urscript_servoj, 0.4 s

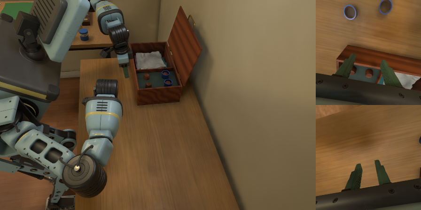R joints 135 49 -86 129 -76 95 -98, 391 -187 140, 0 0 -100, 1 100 0, 32. L joints 149 33 -102 112 103 -82 75, 484 122 160, 14 0 -99, 2 100 0, 60. Torso joints 310. Base. Camera 407 -810 959, 18 64 -74, 98 -19 7
servoj([2.3588, 0.8556, -1.5069, 2.2545, -1.3232, 1.6562, -1.7147]) # right
rq_move(181) # right
servoj([2.5973, 0.5833, -1.7851, 1.9474, 1.7955, -1.4389, 1.3006]) # left
rq_move(115) # left
set_torso([0.310])
set_base([0.000, 0.000, 0.0000])

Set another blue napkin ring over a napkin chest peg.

servoj([2.3585, 0.8546, -1.5077, 2.2540, -1.3241, 1.6564, -1.7143]) # right
servoj([2.6300, 0.6640, -1.8011, 2.2381, 1.7788, -1.3943, 1.5027]) # left
